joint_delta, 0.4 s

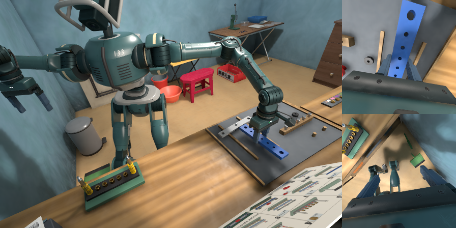R joints 128 65 -103 126 -65 99 -120, 329 -254 310, 0 0 -100, 0 -100 0, 110. L joints 99 99 -118 83 90 -71 16, 291 635 59, 0 1 -100, 52 -85 -1, 40. Torso joints 323. Base. Camera 826 359 623, -79 -13 -60, -7 99 -13

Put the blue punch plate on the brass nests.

R500501500500500500499500 L496504574669459427515490 B500500500
